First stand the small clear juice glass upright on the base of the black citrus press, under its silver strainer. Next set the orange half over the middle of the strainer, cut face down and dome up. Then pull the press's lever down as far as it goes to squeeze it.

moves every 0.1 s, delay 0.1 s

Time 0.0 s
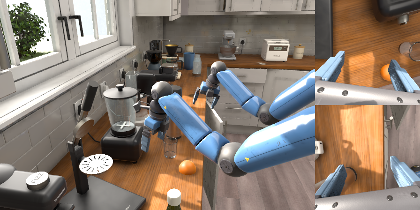C522 R562629559477593528596526495094e621610487 L495627457484597516559496580094e556604396

hold
L506501506502500503500
L514504517506501508500
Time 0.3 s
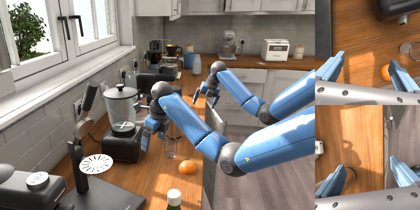C522 R562629559477593528596526495094e621610487 L496627457484597516559496581094e556604396

L521506526509502512500
L526507530510502514500
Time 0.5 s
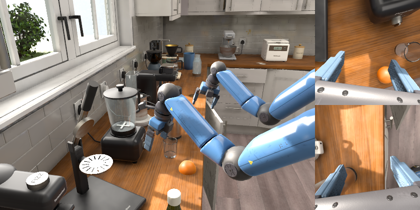C522 R561629559477593528596526495094e620610487 L499628462477595522560496580094e560606396

L527507531510502515500
L527507531511502516500
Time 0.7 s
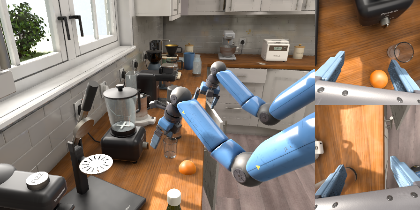C522 R562629559477593528596526495094e620610487 L505630468467590529562497579094e566611394

L526506532511502516500
L526506531511502515500
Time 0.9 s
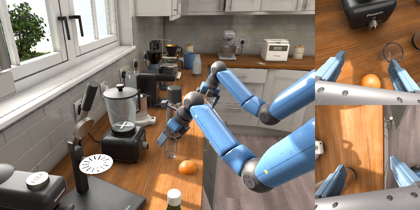C522 R562629559477593528596526494094e620610487 L511631475457582537563498577094e573615393

L525506529511502514500
L524506527510502513500
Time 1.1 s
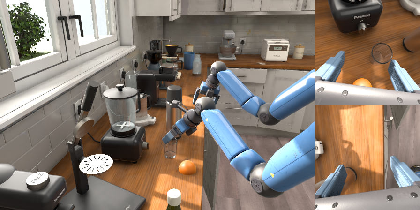C522 R562629559477593528596526495094e620610487 L517633482449574544564499576094e580618391

L517503519507501509500
hold
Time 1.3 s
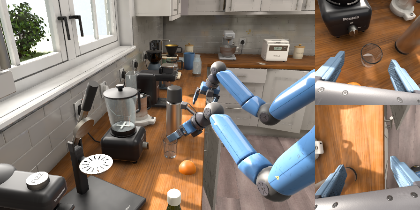C522 R562629559477593528596526495094e620610487 L522634488443566549566500576094e584620389

hold
L499500499
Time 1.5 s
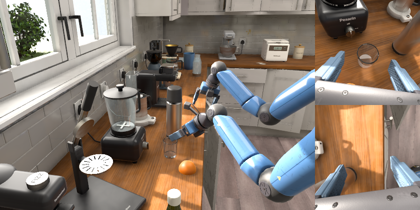C522 R562629559477593528596526495094e620610487 L523634489442564550565500576094e586620389

hold
hold
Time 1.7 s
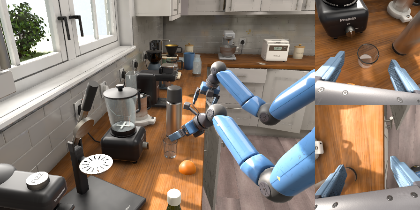C522 R562629559477593528596526495094e620610487 L522634489442564550565500576094e586620389

L496512505
L491524509
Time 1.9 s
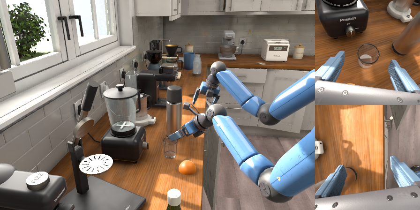C522 R562629559477593528596526495094e620610487 L522634489442564550565500576094e586620389

L488531511
L487534513
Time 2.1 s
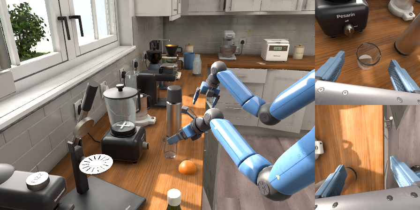C522 R562629559477593528596526495094e621610487 L520641491442564550565500576094e585620390

L487535513
L488531512500501500500
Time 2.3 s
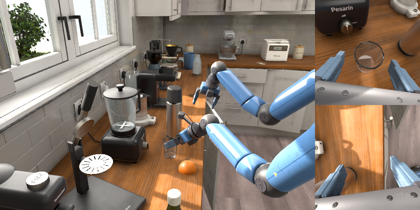C522 R562629559477593528596526495094e621610487 L517649494442564550565500576094e583618391

L490523510
L492514508
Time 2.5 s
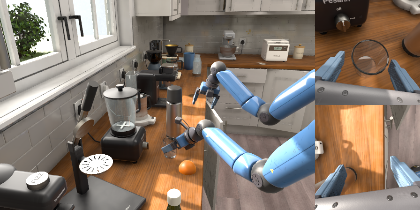C522 R562629559477593528596526495094e620610487 L515654496442564550566500575094e582617394

L495506505
hold
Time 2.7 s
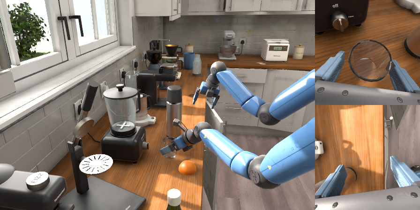C522 R562629559477593528596526495094e620610487 L512658499442564550566500575094e580615396

hold
hold
L500500499500500500470
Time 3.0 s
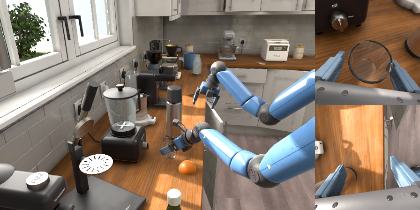C522 R562629559477593528596526495094e621610487 L512658499442564551566500575094e580614397

hold
hold
hold
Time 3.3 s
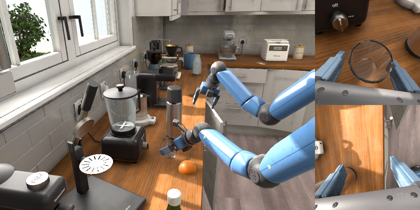C522 R562629559477593528596526495094e621610487 L512658499442564551566500575094e580615397

hold
hold
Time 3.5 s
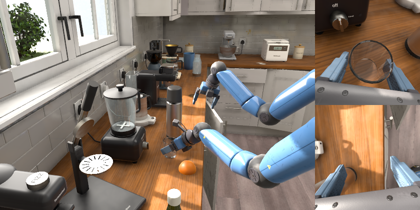C522 R562629559477593528596526495094e620610487 L512658499442564551566500575071e580615397

L501497500
L500487500
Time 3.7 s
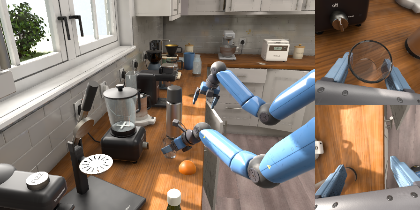C522 R562629559477593528596526495094e620610487 L512658499442564551566500575069e580615397

L498474497500499500494
R501499499 L492469485500496500500
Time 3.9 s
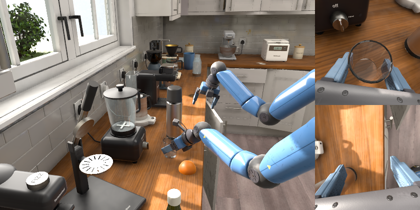C522 R562629559477593528596526495094e620610487 L512656499443565550566500575069e580615397

L487472472500492501500
L481484461500489501500
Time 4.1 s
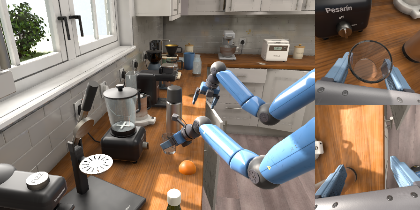C522 R562629559477593528596526494094e621610487 L511650496442565549564500577069e580615395

L476495454500488500500
L475500451500487500500
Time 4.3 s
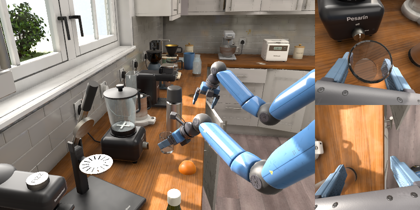C522 R562629559477593528596526495094e621610487 L507646488437565544558500582069e580617392

L475500451500486501500
L476501452500486501500
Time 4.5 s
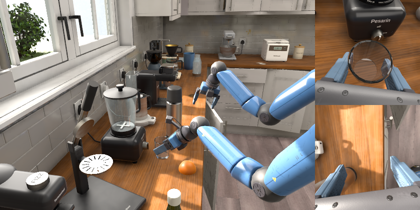C522 R562629559477593528596526495094e621610487 L501646477434565538550500587069e580620387

L476500452500487500500
L477500451500487500500
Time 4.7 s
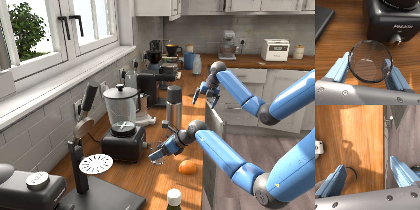C522 R562629559477593528596526495094e621610487 L496646467430565530540500592069e580621383

L477500451500486501500
L477500451500486501500
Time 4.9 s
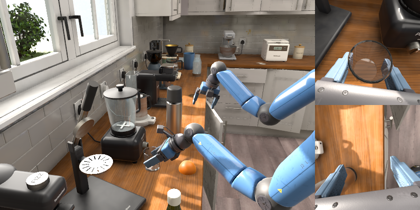C522 R562629559477593528596526494094e621610487 L490647456428565524531500595069e580623379

L476500452500487500500
L477501452500487500500
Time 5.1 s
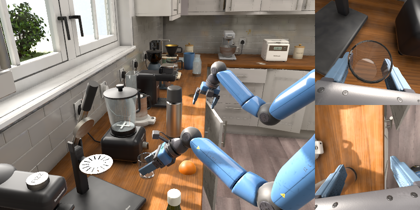C522 R562629559477593528596526495094e621610487 L485647445425564516521500598069e580624376

L478500453500487501500
L481500459500489501500
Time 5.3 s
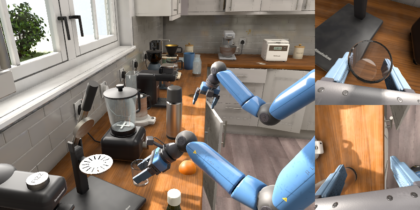C522 R562629559477593528596526495094e621610487 L480647435424565508511500599069e579624374

L485499467500491500500
L492499481
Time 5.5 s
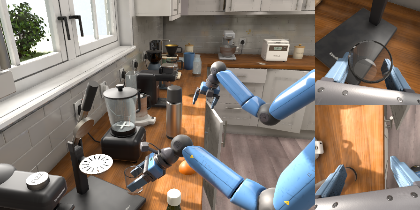C522 R562629559477593528596526495094e621610487 L475648425423564502502500600069e578625371

L498498495500498500500
hold
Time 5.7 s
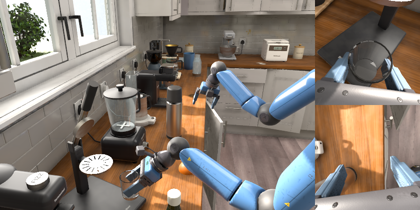C522 R562629559477593528596526495094e621610487 L473648420424565499498500600069e578625371

hold
hold
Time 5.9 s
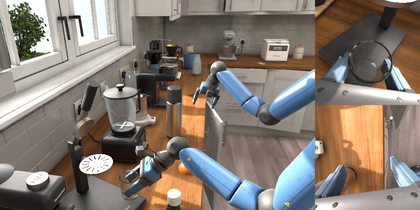C522 R562629559477593528596526495094e621610487 L473648420424565498497500600069e577624371

hold
L490500499
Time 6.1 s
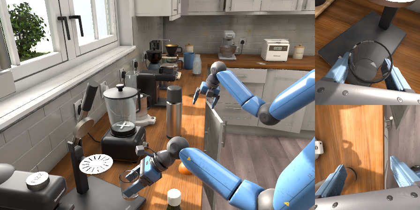C522 R562629559477593528596526494094e621610487 L473648421424565498497500600069e577624371

L479502499
L471502500
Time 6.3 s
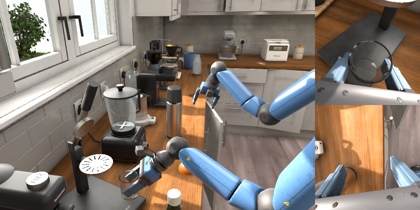C522 R562629559477593528596526495094e621610487 L471648421424565498497500600069e576624371

L468502501
L467502500500501501500
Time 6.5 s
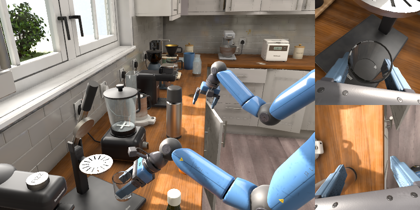C522 R562629559477593528596526495094e621610487 L465649420424565498497500600069e572622373

L468503499
L471503499
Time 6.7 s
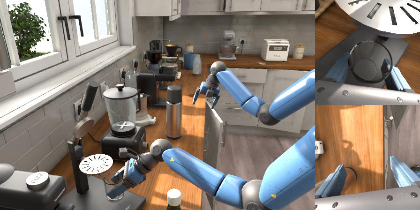C522 R562629559477593528596526495094e621610487 L457650421424565498498500600069e567620375

L475503500
L486505500
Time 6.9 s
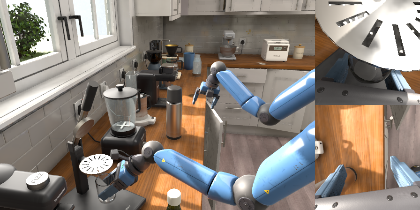C522 R562629559477593528596526495094e621610487 L450651420423564498498500600069e562617377

L496506500
L501504500
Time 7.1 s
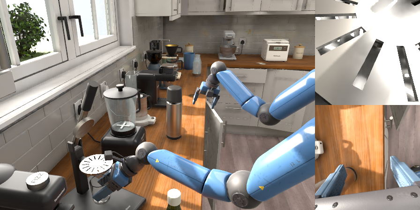C522 R562629559477593528596526495094e621610487 L446653420423564498498500600069e559615378

R501499500
hold
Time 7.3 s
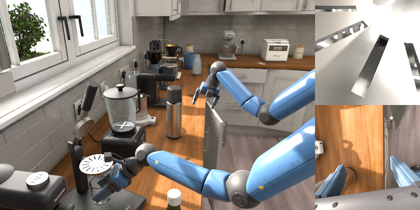C522 R562629559477593528596526495094e621610487 L446653421423564499498500600069e559615378

hold
L500501500500500500525
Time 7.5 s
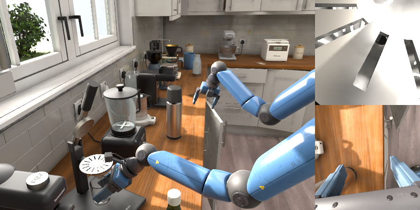C522 R562629559477593528596526495094e621610487 L446653421423564499498500600069e559615378

hold
hold
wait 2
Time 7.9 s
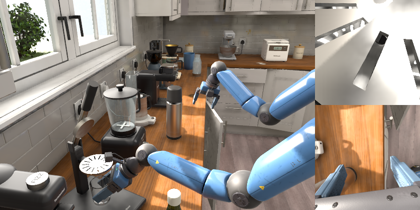C522 R562629559477593528596526495094e620610487 L446653421423564499498500600069e559615378

hold
hold
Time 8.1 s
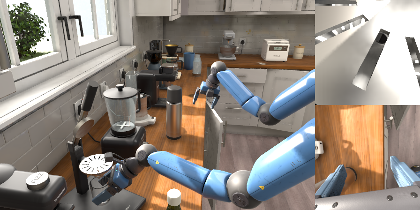C522 R562629559477593528596526495094e621610487 L446654421423564499498500600094e559615378

hold
L502499500
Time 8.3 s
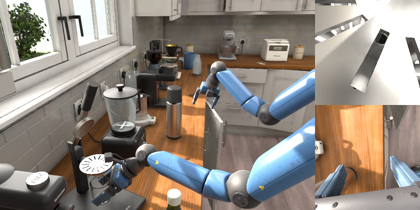C522 R562629559477593528596526495094e620610487 L446654421423564499498500600094e559615378

L512498500
L525496500
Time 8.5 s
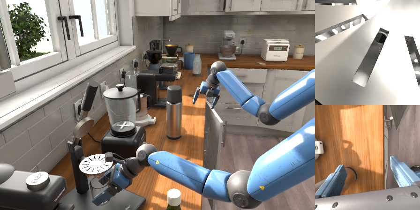C522 R562629559477593528596526495094e620610487 L447653421423564499498500600094e559615378

L536495500
L543493501
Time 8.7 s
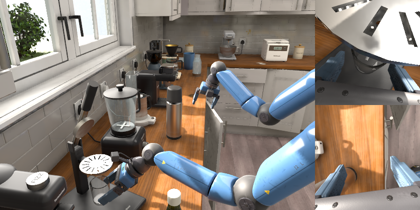C522 R562629559477593528596526495094e620610487 L454653421423564499498500600094e563617377

L545493504499501500500
L545494508500504500500
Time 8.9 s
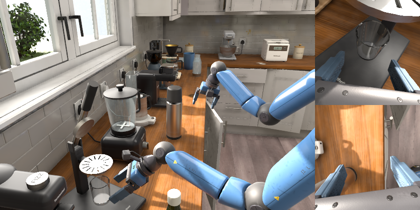C522 R562629559477593528596526495094e620610487 L464651421423564499499500600094e570621374

L544497515500508500500
L544499522500512500500
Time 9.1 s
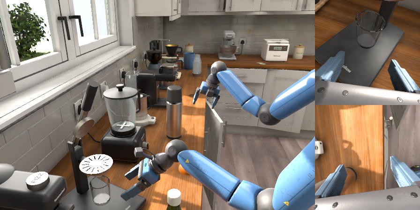C522 R562629559477593528596526495094e621610487 L473650423423564502503500600094e577624371

L543499527500515500500
L542499529500516500500
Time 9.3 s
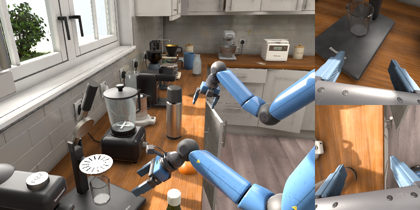C522 R562629559477593528596526495094e621610487 L483650428424564510513500599094e583626368

L543499530500516499500
L543500529500517499500
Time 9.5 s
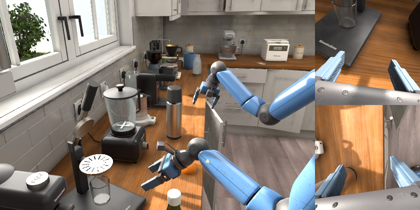C522 R562629559477593528596526495094e620610487 L492649435425564519524500597094e587628366

L543500529500517500500
L543500529500517500500
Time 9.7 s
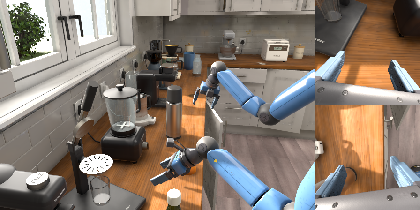C522 R562629559477593528596526495094e620610487 L502649441429564528537500593094e591628364

L544499529500517500500
L544499529500517500500
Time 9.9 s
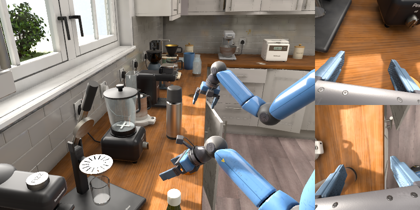C522 R562629559477593528596526495094e620610487 L512649447433564537548501588094e594629361

L544500528500517499500
L543499527500516499500
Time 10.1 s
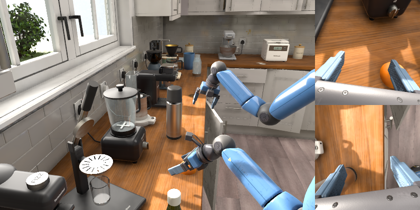C522 R562629559477593528596526495094e620610487 L522649454438564545559501581094e596629360

L537499524500514500500
L529500519501511500500
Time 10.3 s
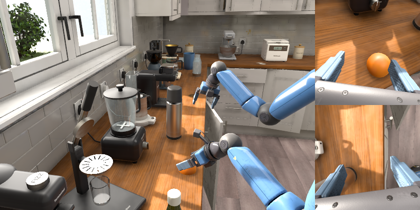C522 R562629559477593528596526495094e620610487 L531649460444565552568501573094e597629359

L516500510
L506499503500502499500
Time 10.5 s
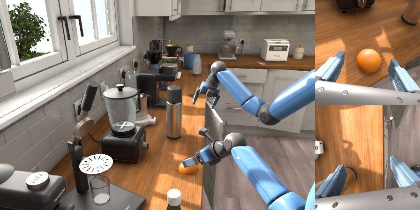C522 R562629559477593528596526495094e620610487 L536649463447564556573501568094e598630359

hold
L499500500
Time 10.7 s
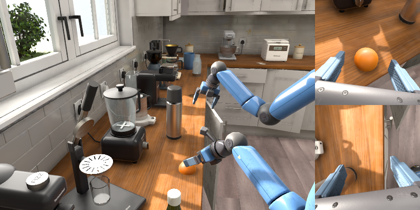C522 R562629559477593528596526495094e621610487 L537649463448565556574500568094e598630359

L498502501500500500493
L495510505
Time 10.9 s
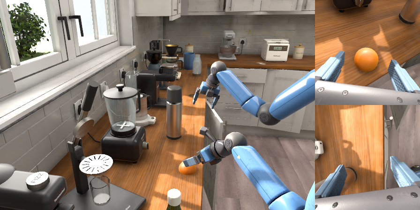C522 R562629559477593528596526495094e620610487 L537649463448565556574500568094e598630359

L491520509
L488526512
